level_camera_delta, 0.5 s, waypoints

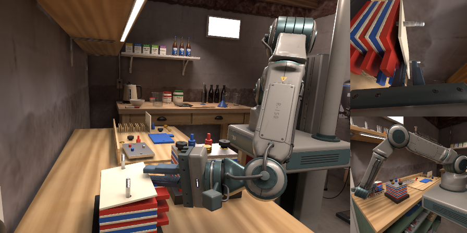R -44 204 444, -94 13 31, -15 -99 -4, 13. Base. Camera 1180, 1 17 99, 100 -4 0

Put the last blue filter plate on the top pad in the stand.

R521486509504500491500 B500500500
